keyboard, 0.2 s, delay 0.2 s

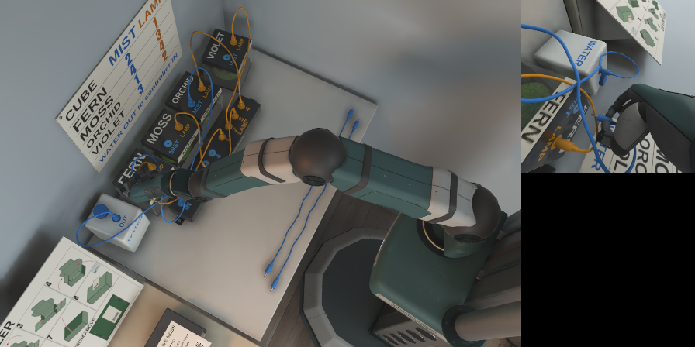R -310 1172 454, -54 49 69, -79 -1 -61, 1, tips 18 34 106, 19 56 108, 7 45 62. Base. Camera 1361, 1 93 37, 100 -2 0

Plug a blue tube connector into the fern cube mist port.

> a1 f9 j1 x1
